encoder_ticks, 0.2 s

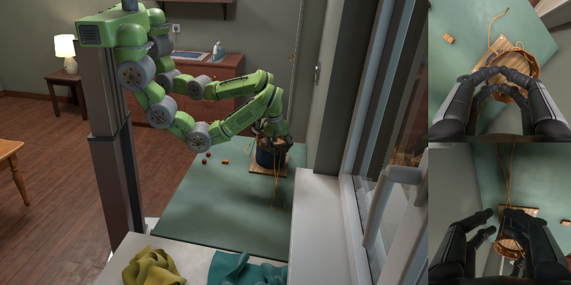R joints 3 27 15 89 82 -158 -97, 615 -179 985, 24 19 -95, -96 20 -20, 15, tips 19 -17 146, 18 14 146, -18 14 146, -18 -14 146. L joints -30 20 58 34 44 -147 -68, 566 -15 985, 11 22 -97, 87 45 20, 0, tips 19 6 146, 18 -7 145, -18 -8 147, -18 9 146. Torso joints 718. Base. Camera 381 -1290 1638, -2 87 -49, 100 3 0
2085,2360,2213,3060,2978,248,946,15,19,-17,146,18,14,146,-18,14,146,-18,-14,146,1703,2280,2707,2433,2552,375,1273,0,19,6,146,18,-7,145,-18,-8,147,-18,9,146,718,0,0,2048

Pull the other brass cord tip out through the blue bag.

2082,2345,2275,3018,3028,181,1197,16,19,-15,147,18,15,146,-18,15,146,-18,-15,146,1690,2254,2785,2379,2555,334,1339,0,19,5,145,18,-4,144,-18,-4,145,-18,5,145,719,0,0,2048
